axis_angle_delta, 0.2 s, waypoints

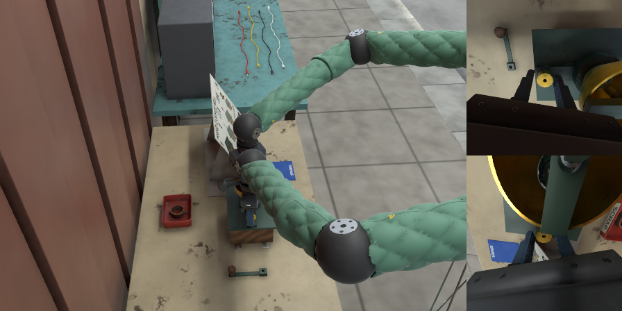R 833 -259 139, 1 0 -100, 87 49 0, 36. L 810 -83 140, 0 1 -100, -12 -99 -1, 36. Camera 748 927 1220, 8 -77 -64, -100 -9 -3

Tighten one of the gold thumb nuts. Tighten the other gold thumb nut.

right position: -0.1 0.0 0.0; rotation: 0.00 0.00 1.00 28.0
left position: 0.1 0.0 -0.1; rotation: -0.02 -0.01 1.00 28.0
